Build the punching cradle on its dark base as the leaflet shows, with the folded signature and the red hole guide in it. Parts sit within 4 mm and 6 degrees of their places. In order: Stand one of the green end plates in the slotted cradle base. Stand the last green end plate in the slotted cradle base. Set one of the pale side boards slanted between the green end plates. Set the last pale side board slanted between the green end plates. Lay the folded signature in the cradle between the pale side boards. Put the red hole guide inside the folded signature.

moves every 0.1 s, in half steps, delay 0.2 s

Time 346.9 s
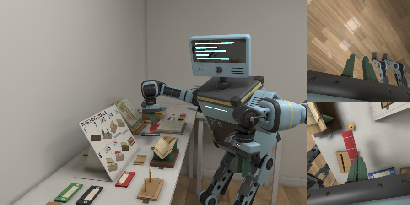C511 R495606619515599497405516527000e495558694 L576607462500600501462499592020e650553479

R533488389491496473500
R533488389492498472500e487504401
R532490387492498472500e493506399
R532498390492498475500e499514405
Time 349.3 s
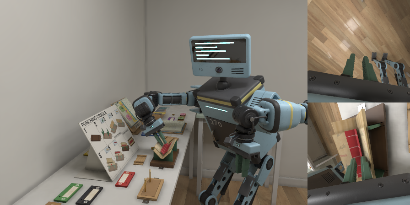C511 R507617570553584486418554519012e490570654 L576607462500600501462499592020e650552479

R500500500
hold
R500496500
R496474500
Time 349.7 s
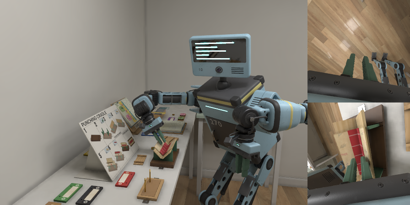C511 R507617571553584486418554519012e490569654 L576607462500600501462499592020e650552479

R491448501502500499500
R496426500
R500416500500500500540e505456497
R500416500500500500540
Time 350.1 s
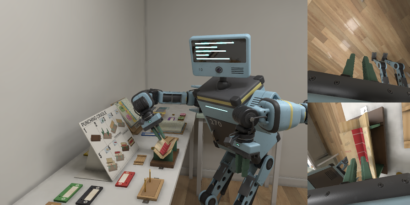C511 R506607571553584487419555520012e490565653 L576607462500600501462499592020e650552479

R501420502500500500540
R501438502500500500527
R500458500
R500480500
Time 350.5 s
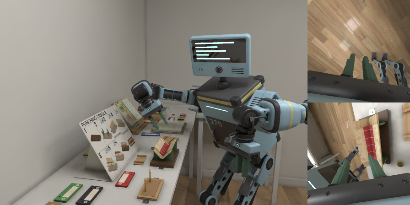C511 R506590571553584486418554520060e492557653 L576607462500600501462499592020e650552479

hold
hold
R500500500
hold
